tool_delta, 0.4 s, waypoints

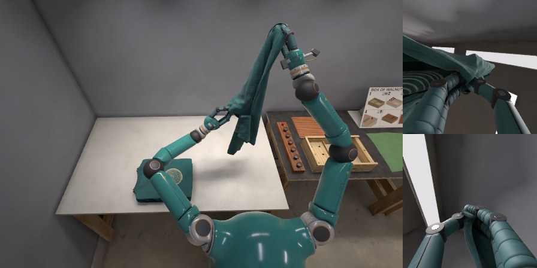R 288 313 753, -32 -57 75, 19 74 64, 0, tips 0 -7 145, 12 -1 145, -12 5 147. L 130 692 755, 70 -69 19, -71 -70 11, 0, tips 0 5 146, 12 -5 147, -12 -6 148. Base. Camera 1201, 0 76 65, 100 1 0

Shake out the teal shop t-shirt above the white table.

R528517484515497475500t500531479i500479486m500472484 L497544499502524502500t500465476i500525485m500529483
